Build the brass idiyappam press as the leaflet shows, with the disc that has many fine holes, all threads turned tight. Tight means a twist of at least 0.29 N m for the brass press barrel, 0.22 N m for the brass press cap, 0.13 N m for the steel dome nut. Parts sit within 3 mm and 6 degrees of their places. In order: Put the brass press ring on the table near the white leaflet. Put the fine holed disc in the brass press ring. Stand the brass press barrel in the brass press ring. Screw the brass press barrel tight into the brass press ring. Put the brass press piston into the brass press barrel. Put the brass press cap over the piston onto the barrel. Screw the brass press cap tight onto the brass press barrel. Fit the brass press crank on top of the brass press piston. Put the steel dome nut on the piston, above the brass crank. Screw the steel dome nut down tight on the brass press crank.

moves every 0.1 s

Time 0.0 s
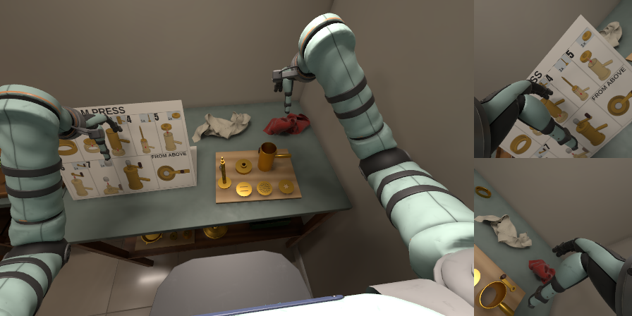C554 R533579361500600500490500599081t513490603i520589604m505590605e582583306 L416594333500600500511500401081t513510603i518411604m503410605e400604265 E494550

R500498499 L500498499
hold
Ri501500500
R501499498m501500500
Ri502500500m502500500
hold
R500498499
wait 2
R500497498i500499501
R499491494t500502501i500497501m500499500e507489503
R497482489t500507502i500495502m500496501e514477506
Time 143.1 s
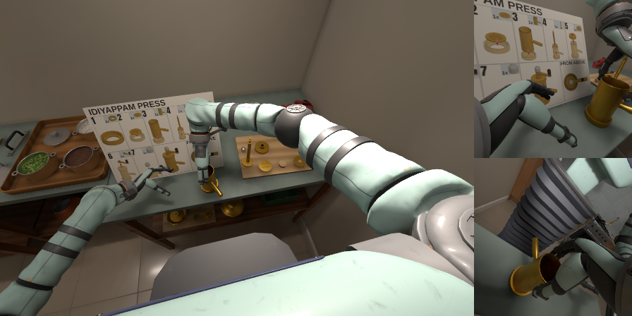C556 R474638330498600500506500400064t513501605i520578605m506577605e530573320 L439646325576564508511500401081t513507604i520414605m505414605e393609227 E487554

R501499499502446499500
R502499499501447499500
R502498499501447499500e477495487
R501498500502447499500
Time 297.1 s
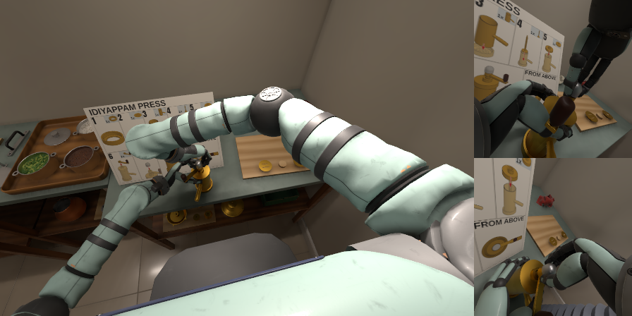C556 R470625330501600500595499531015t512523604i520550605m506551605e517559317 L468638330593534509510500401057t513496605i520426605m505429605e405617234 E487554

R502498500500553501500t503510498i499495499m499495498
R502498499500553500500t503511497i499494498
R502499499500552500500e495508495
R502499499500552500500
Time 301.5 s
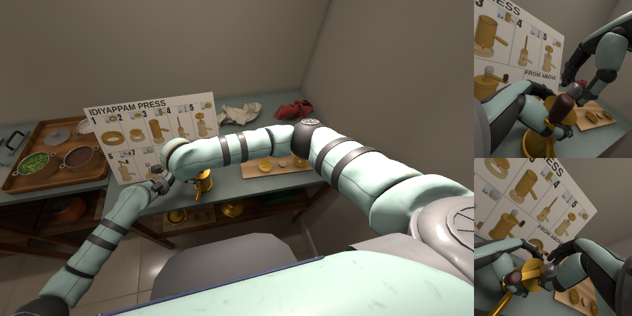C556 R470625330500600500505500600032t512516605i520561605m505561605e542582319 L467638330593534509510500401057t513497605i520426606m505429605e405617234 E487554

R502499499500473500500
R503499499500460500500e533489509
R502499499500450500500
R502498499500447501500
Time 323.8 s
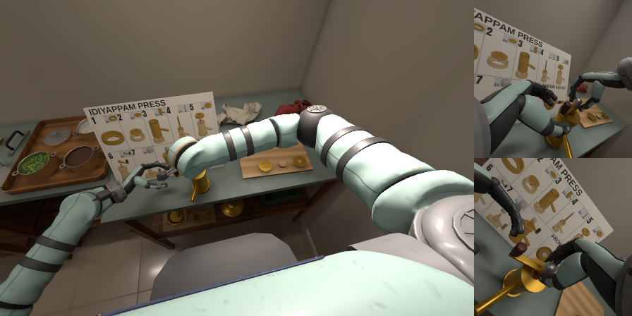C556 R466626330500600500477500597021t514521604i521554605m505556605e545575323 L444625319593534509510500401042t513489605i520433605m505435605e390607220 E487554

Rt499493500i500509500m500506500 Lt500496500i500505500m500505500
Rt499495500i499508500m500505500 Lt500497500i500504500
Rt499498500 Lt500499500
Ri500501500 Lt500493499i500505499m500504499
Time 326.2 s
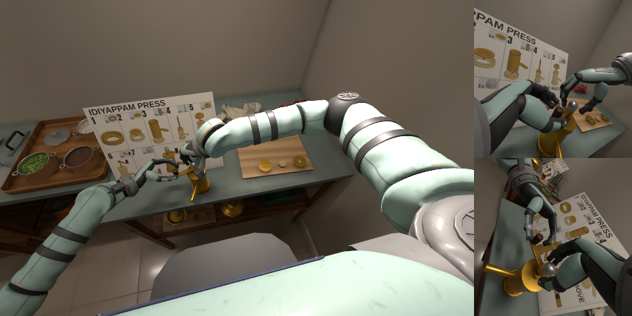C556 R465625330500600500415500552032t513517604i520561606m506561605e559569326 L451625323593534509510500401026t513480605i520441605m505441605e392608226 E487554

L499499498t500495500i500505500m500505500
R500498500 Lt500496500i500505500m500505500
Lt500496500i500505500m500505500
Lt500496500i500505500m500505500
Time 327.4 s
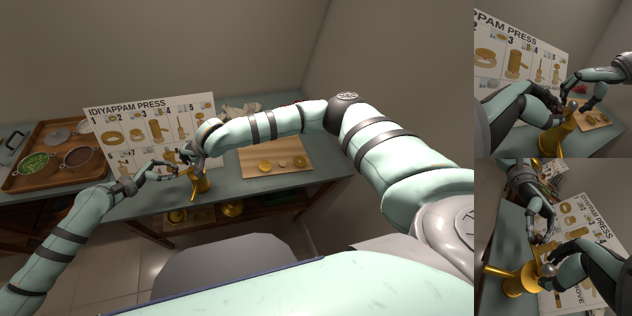C556 R465625330500600500415500553032t513517604i520561606m506561605e558569326 L451625323593534509510500401010t513474605i520452605m505451605e392608225 E487554

Lt502482494m499509496
hold
R500499499
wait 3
Rt500505500i500494500m500495500
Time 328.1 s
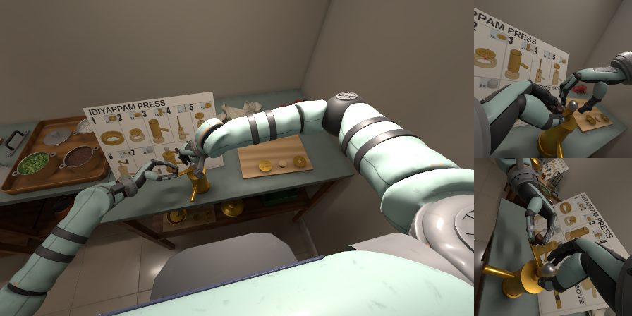C556 R465625330500600500415500553032t513517604i520561606m506561605e558569326 L451625323593534509510500401010t513474605i520452606m505451605e392608225 E487554

hold
Rt500505500i500494500m500495500
Rt500504500i500494500m500495500
Rt500504500i500494500m500495500
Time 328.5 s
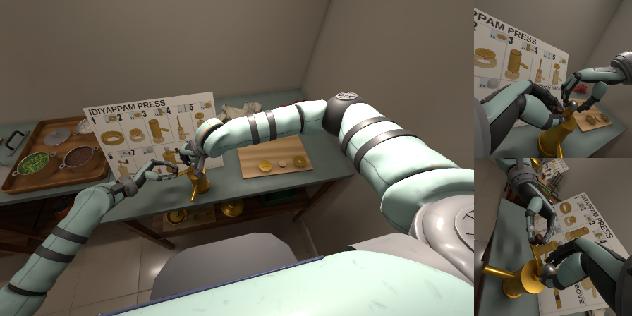C556 R465625330500600500415500553020t513522604i520554606m506555605e558569326 L451625323593534509510500401010t513474605i520452606m505451605e392608225 E487554

Rt499504500i500494500m500495500
Rt499499500i499499500m500495500
Rt500506499i499495499m500497499
Rt502520493i498489496m499492496
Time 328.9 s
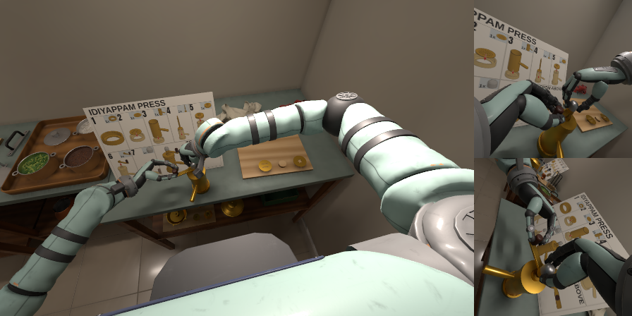C556 R465625330500600500415500553016t513523605i520551606m506551606e558569326 L451625323593534509510500401010t513474605i520452606m505451605e392608225 E487554

Rt504532486i497483493m499487493
R501498499500502500500t503526490i497486495m499490495
R501498499500506500500
R501498499501510500500e495500500 Lt501483494
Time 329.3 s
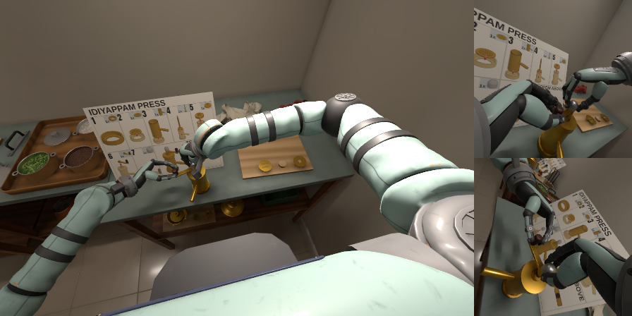C556 R465625330500600500418500558013t512525604i520551606m505551605e558569326 L451625323593534509510500401010t513474604i520452606m505451605e392608225 E487554

R501498499501513500500i497486494
R501498499500515500500t505527488i497485493m500488494
R501498500500516500500t506531486i497484493m500486493
R501498500500517500500t508533483i496483492m499484491
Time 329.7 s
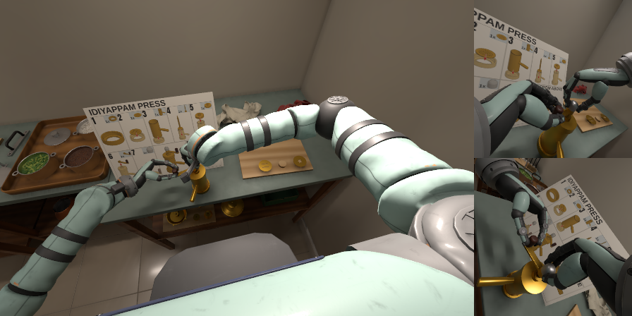C556 R465625330500600500434500575013t509525604i521549605m505551605e554571325 L451625323593534509510500401010t512474604i520452606m505451605e392608225 E487554

R501498500500517500500
R501498499501516500500i497482492
R502498500501516499500i500480491m505488494
R502498500500516500500
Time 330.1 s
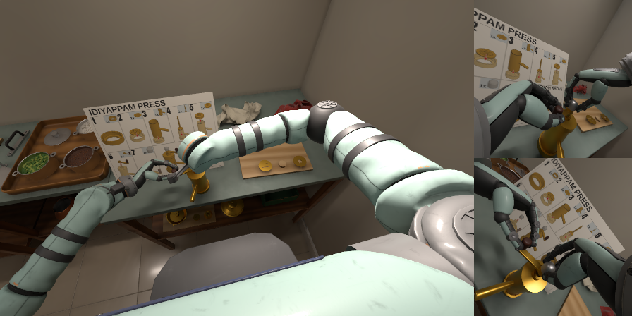C556 R465625330500600501455499589009t511527603i525550605m503549604e550573324 L450625323593535509510500401010t512474604i519452606m505451605e392608225 E487554

R500498499500516500500
R499498498500516500500t506530485i491479490e484501498
R498498498499516500500
R498499497499516500500
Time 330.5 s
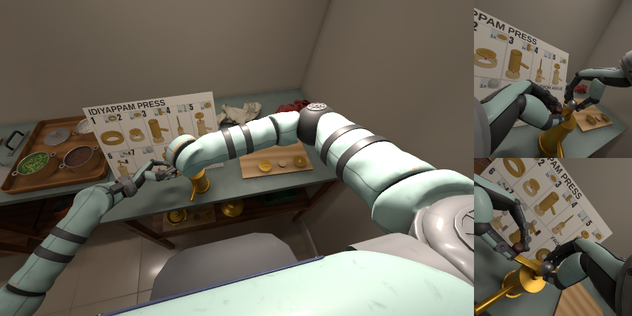C556 R465624330501600501478500598010t509527603i523551606m506549604e544574323 L450625323593535509510500401009t512474604i519453605m505451605e391608225 E487554

R499499497500516500500t509531484
R500499498500514500500
R500499498499511501500
R500498498499507501500t513530485
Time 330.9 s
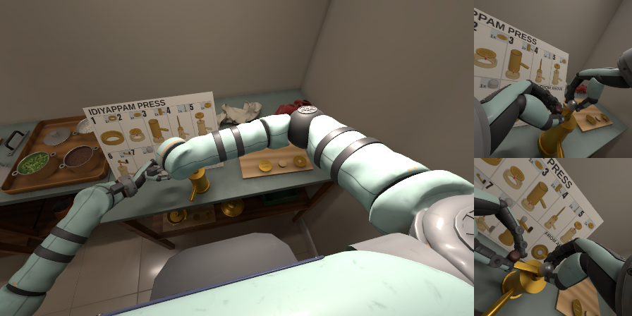C556 R465624330500600501498499600009t507528603i522550605m507549604e539575322 L450625323593535509510500401009t512474604i519453605m505451605e391608225 E487554

R500498498499503500500
Rt515530485i494479490m497487493
Rt514529485i493475489m498488495
R501499498t503515492i497490496m499492496 Li500504498m500503499
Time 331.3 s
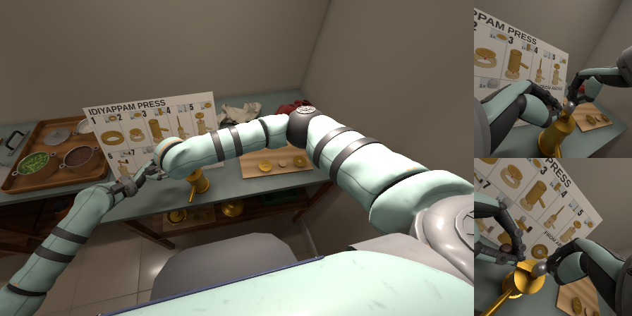C556 R465624330500600500499500600000t513543598i519543603m503539600e538575322 L451625323593534509510500401000t513464601i519457604m505458602e392608225 E487554

R501499498500500500500t503516491i497487494m500493497
Rt500492506i502505502m502506506
Rm500503505 Lt500508504i501500502m500500503
Rt498494505
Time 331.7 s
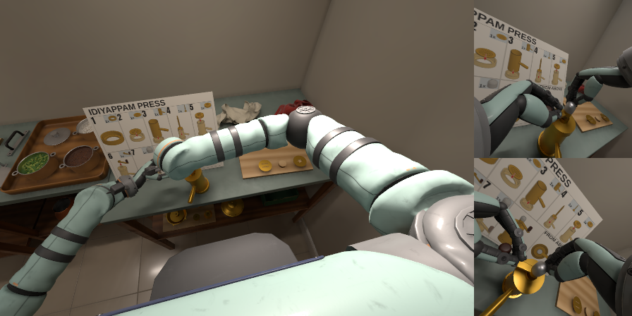C556 R465624330500600500499500600000t514540602i520548606m505540604e538574322 L451625323593534509510500401000t513467603i520457605m505458605e391608225 E487554

Rt498489503i500501500m500508502 Lt500507502i500495501m500491501
R502495500t498485502i500506500m500514501 Lt500509500i500487500m500486500
R503489501t499480501i501511499m500518501 Lt500509500i500485501m500485500
R503486500500498500500t500478500i500515500m500518501 Lt500508500i500488500
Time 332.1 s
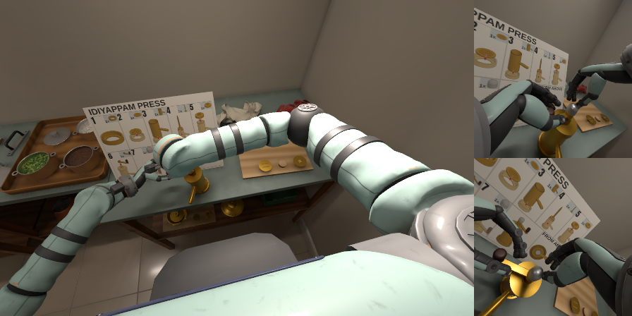C556 R465622330500600500499500600017t512525604i521555605m505555605e539573322 L451625323593534509510500401020t513477604i520445606m505444605e392608225 E487554

R502486499500494500500t501480499m500512500
R500490499500483500500t501484499i499506500 Li500498499
R499495498500472500500t500496500
R500498498500466500500t500503501
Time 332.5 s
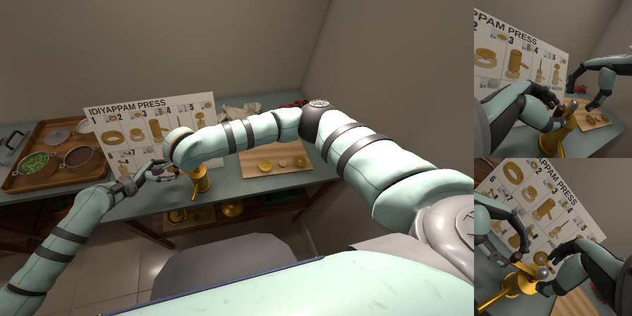C556 R465619330501600500468500595042t513509604i520564605m505564605e544572324 L451625323593534509510500401026t513480604i520441605m505441605e392608225 E487554

R501499499499464500500t500506501
R501499500499467501500e526495503
R501499500500472501500
R501501499500482501500
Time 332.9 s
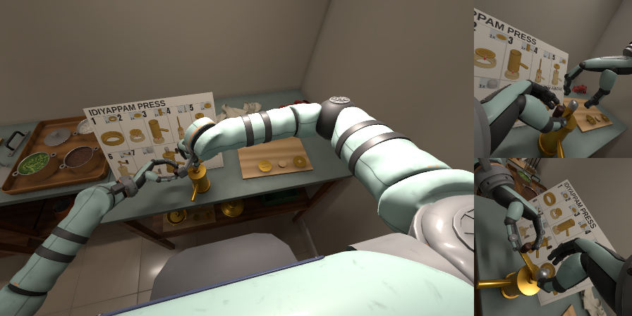C556 R465619330500600501429500570037t513514605i520564605m505564605e554571325 L451625323593534509510500400026t513480604i520441605m505441605e391608225 E487554

R501504499500491500500
R501505499500496500500
R501507499
R501508499
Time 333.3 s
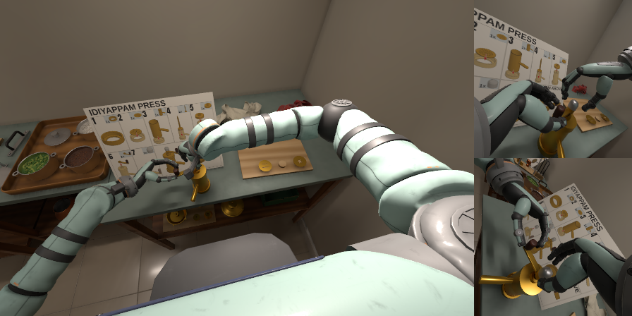C556 R465622330500600500425500566037t513515605i520564605m505564605e556572325 L451625323593534509510500401026t513480604i520441605m505441605e392608225 E487554

R501507499
R502504499
R502502499
hold
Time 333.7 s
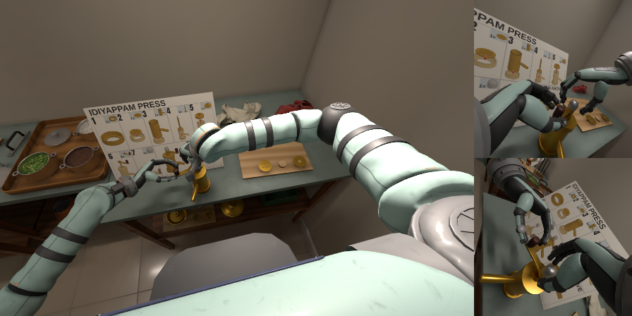C556 R465625330500600500425500566037t513515605i520564605m505564605e556574324 L451625323593534509510500401026t513480604i520441605m505441605e392608225 E487554

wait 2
Rt500505500i500495500m500495500 L502498499
R503499500t500511500i500489500m500489500 L503498498
Rt500512500i500489500m500488500 L504499498
R503498500t500507498i499497499m500497499
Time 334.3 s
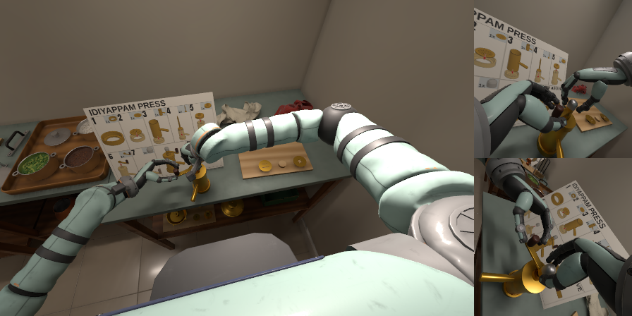C556 R465625330500600500425500566020t513523605i520555605m505555605e557574324 L451625323593534509510500401026t513480604i520441605m505441605e392609225 E487554

Rt500499500i500498500m500499500 L502498499
Rt500505499i500497500m500497499
Rt501516495i499491498m500491497
Rt502521493i498490497m500490496
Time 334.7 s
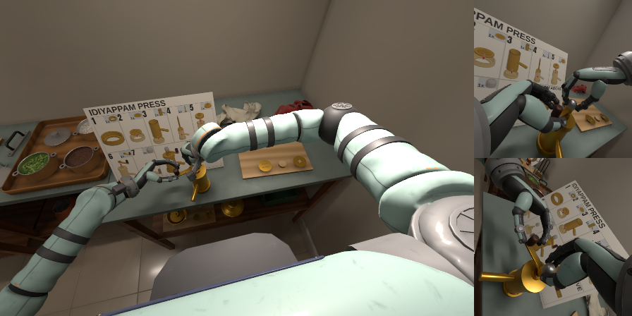C556 R466625330500600500425500566015t513526604i520553605m505553605e557574324 L452625323593534509510500401026t513480604i520441605m505441605e392608225 E487554

hold
Ri499490496m499491496
hold
R501499499500501500500i499491497
R501499499500507500500
R501499499500514500500
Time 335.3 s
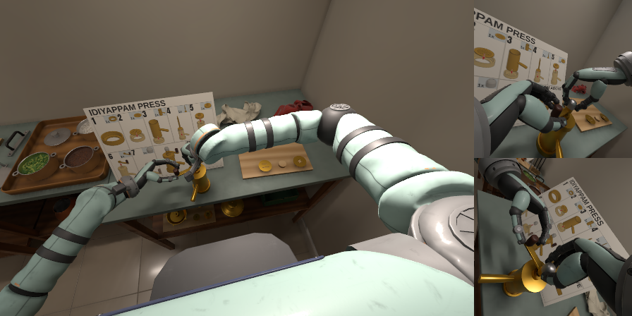C556 R466625330500600500430500572014t513526604i521552605m504553604e556575324 L452625323593534509510500401026t513480604i520441605m505441605e392609225 E487554

R501499499500517500500t501517494m500492497
R501499499500517500500
R501499499500517500500t502517494
R501499500500517500500
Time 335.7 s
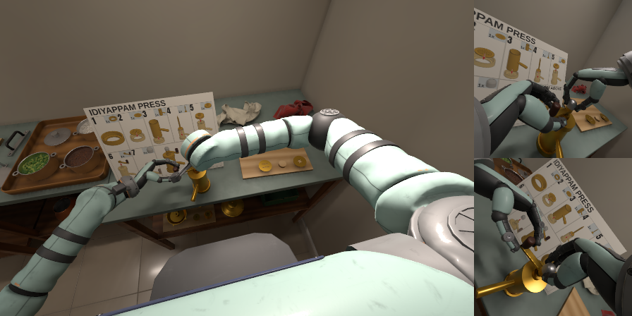C556 R466625330500600500452500588013t510526604i521552605m504553605e552577323 L452625323593534509510500401027t513480604i520441605m505440605e392609225 E487554

R501499500500517500500t505518493m500491496e487502498
R501499499501516500500t506520493i498491497m500490496
R502499500501510500500t507522492i498491497m500489496 Lm501502499
hold
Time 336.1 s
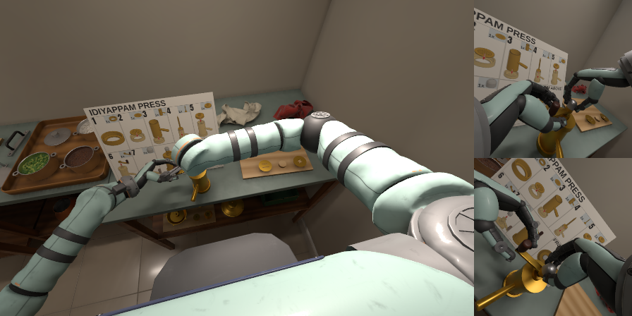C556 R466625330500600500468500595013t509526604i521551605m505553605e547578322 L452625323593534509510500401027t513480604i520441605m506439605e392609225 E487554

Rt508521492 Lm500503499
Rt508520493i498492497m500490496
R501499499500501500500t509518494i498493498m500491496 Lm500504499
R501499499500507500500t509517495i498494498m500492497 Li500501500
R501499500500513500500t509516495
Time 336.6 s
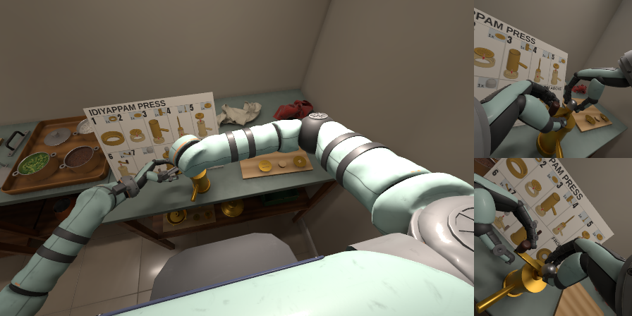C556 R466625330500600500475500597014t509526604i521551605m506553605e546579321 L452625323593534509510500401027t513480604i520441605m506440605e392609225 E487554

R501499500500515500500t509515495i498494498 Lm500504499
R501499499500516500500t510515495i498495498m499493497 Lm499505499
R501499499500516500500m500496498
R501499499500515500500i498492497
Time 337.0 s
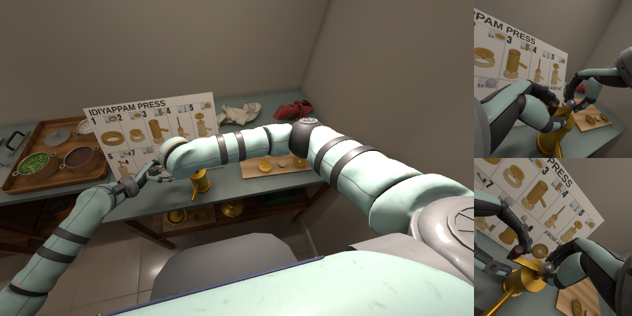C556 R466625330500600500499500600013t512527604i520554605m505549604e540581320 L451625323593534509510500401026t513480604i520442605m505442605e392609225 E487554

R500499499500510500500t509518494i498489496m500495498 L501499499
Rt507518493i498487496m500495498
Rt507519493 Lm500502500
Rt507518493i497486495m500498499
Rt507516494m499500500 Lm500501500
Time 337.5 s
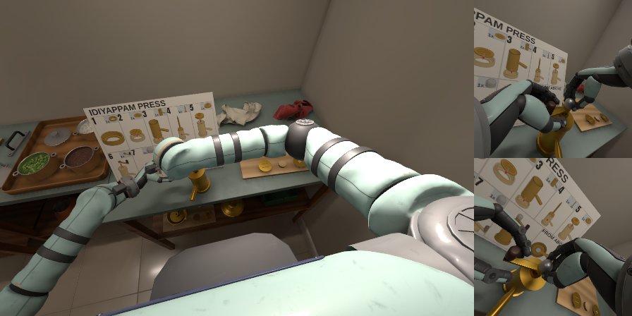C556 R466625330500600500505500600009t513528603i521555606m505545602e538581319 L452625323593534509510500400025t513480604i520442605m505443605e392609226 E487554

Rt505511496i498490497
Rt502504499i499497499m500501500
Rt500499500i500501500 Lm500500499
Ri500501500
Rt500499500i500502500m501502500
Rt501498500i500502500m501503501 Lm501500500
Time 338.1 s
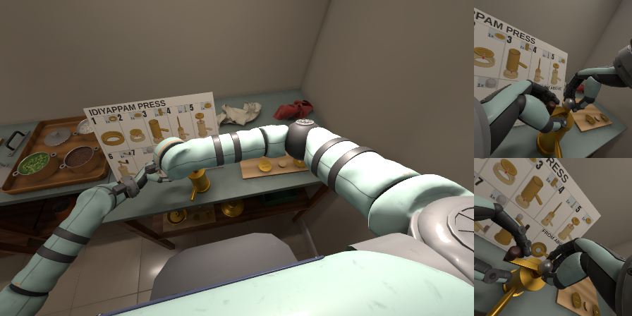C556 R466625330500600500505500600012t512526604i521557606m505546601e538581319 L452625323593534509510500400026t513480604i520442605m505443605e392609225 E487554

Rt501494500i500505500m501510502 Lm501499500
Rt501490501i500505500m500516503
Rt501490500m500517502 Lm500499500
Rt500495500m499512501
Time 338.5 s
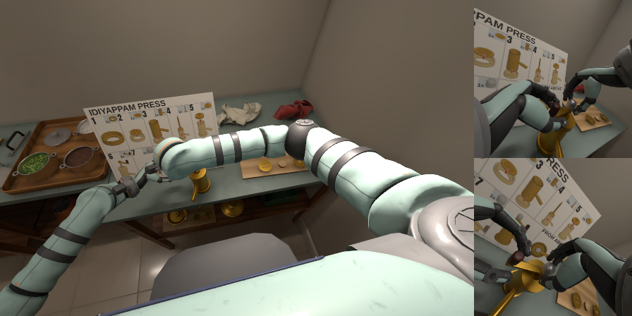C556 R466625330500600500505500600031t513517604i521562606m506561604e538581319 L452625323593534509510500401026t513480604i520442605m506441605e392609225 E487554

Rt500499500i499500500m500502501
hold
Rm500497500
hold
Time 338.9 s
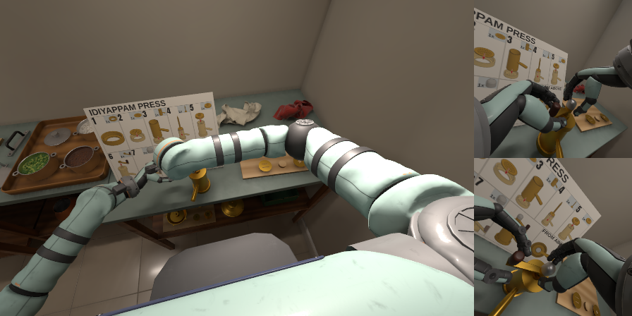C556 R466625330500600500505500600033t513516604i520562606m506563605e539581319 L452625323593534509510500401026t513480604i520442605m506441605e392609225 E487554

hold
L500498499
R502499499500498500500 L499498499
R501498499500487500500 L498499498
R501498500500474500500e521493508 L498499498
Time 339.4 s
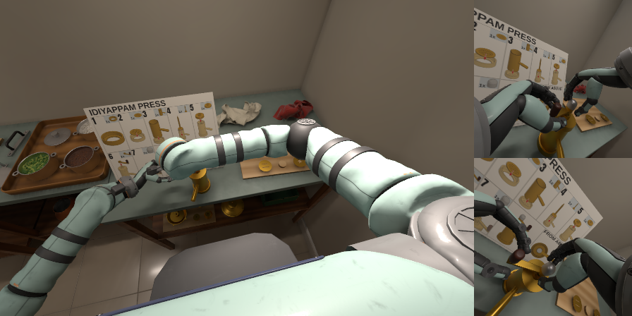C556 R466625330501600500496500600033t513516604i520562606m506563605e541581319 L451625323593534509510500400026t513480604i520442605m506441605e392608225 E487554

R501498499500467501500 L499498499
R502498499500467501500 L500498499
R502498499500475501500
R501498499500484501500
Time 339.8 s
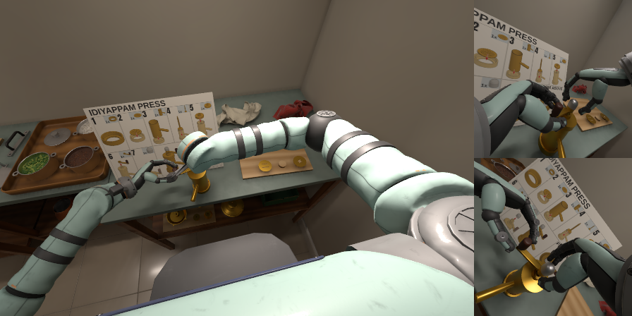C556 R466625330500600500453500588033t513516604i520562606m505563605e551578322 L450625322593534509510500400026t513480604i520442605m506441605e391608224 E487554

R500498499500492500500
hold
hold
hold
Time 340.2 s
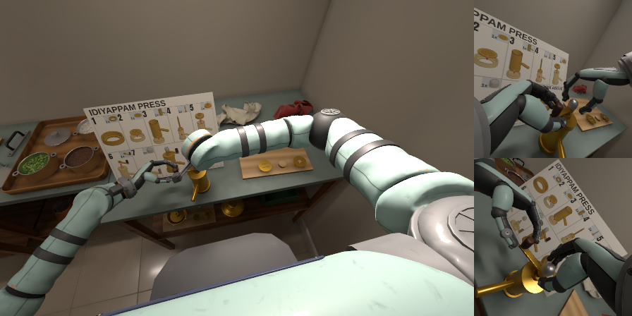C556 R465625330500600500446500584033t513516604i520562606m505563605e552577323 L450625322593534509510500401026t513480604i520441605m506441605e392608225 E487554

R501499499t500502500i500496499m500498500 L500498499
R500500500t500504500i500494499m500496500 L499498498i499500500
Ri500495500m500496500 L499499498
Rt500504500i500496500m500496500
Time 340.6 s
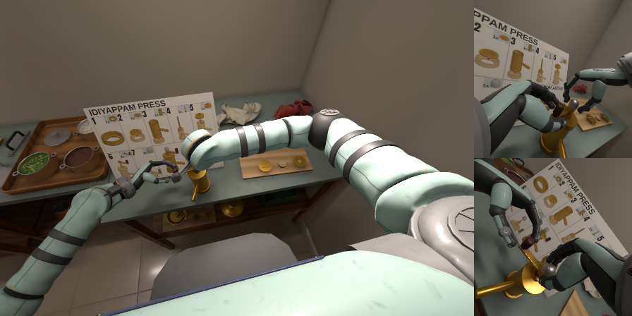C556 R465625330500600500446500584026t513520604i520557605m505559605e552577323 L449625322593534509510500401027t513480604i519441605m506441605e391608224 E487554

R501498499t500504500i500496500m500496500 L500498499
Ri500496500m500496500
Rt500504500i500496500m500496500 Li501500500
Rt500504500i500496500m500496500
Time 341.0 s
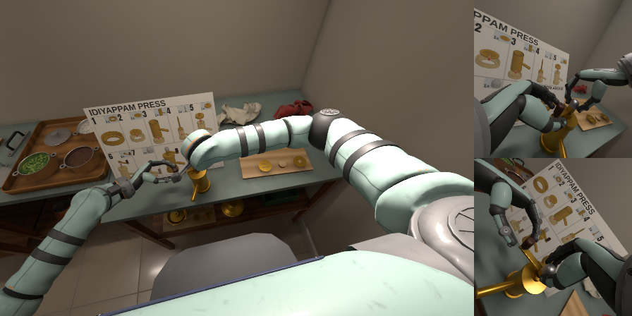C556 R465625330500600500447500585018t513523604i520552605m505554605e552577323 L449625322593534509510500401027t513480604i520441605m506441605e391608224 E487554

Rt500499500i500495500m500496500
R501499499500501500500t500501500i500499500m499500500
R501499499500507500500t501515496i499494498m500495498
R501499499500513500500t503529489i498489495m499489495
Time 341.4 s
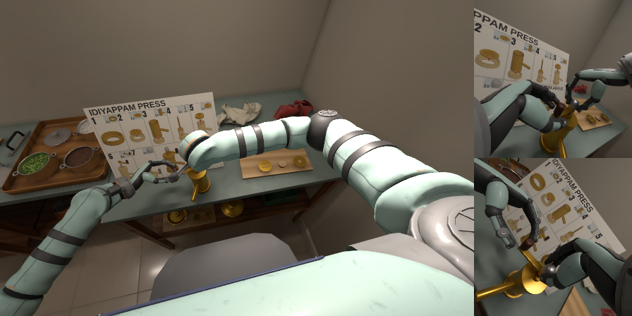C556 R465625330500600500453500588015t513524604i520550605m505553605e551578322 L449625322593534509510500401027t513480604i520441605m506441605e391608224 E487554

R501499499500515500500t504536482i497483492m499484492 L501499499
R501499500500516500500t504533483m499483491
R501499500500516500500t503528487i497487495m500484492e487502498
R502499501500516500500t504530485m501481490 Li499502500
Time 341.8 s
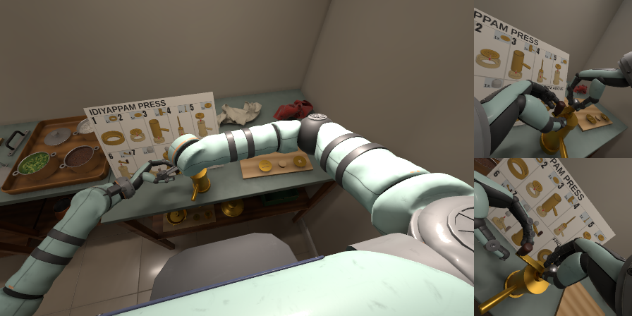C556 R465625330500600500475500597009t512527604i521543603m504554605e546579321 L449625322593534509510500401028t513480604i521439606m506441605e391608224 E487554

R502499501500516500500t505532483m501479489
R502499500500515500500t505532483i497492497m501478489
R502498499501509500500t502518490i497491496m502491497
Rt503514492i496487494m500497500
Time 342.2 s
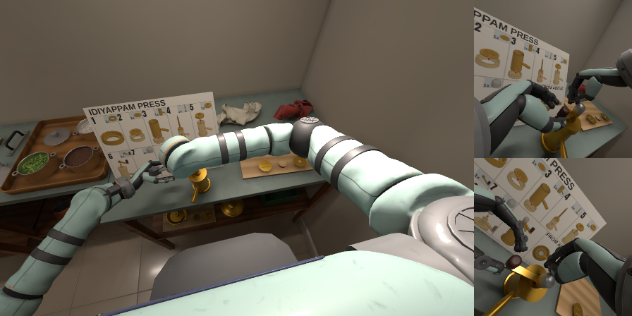C556 R465625330500600500493500600000t514545598i520544604m504536597e541581319 L449625322593534509510500401026t513480604i520442605m506441605e391608224 E487554

Rm500498501
R501499498t499487507i500503502m501512508
Rt499487509i499503504
hold
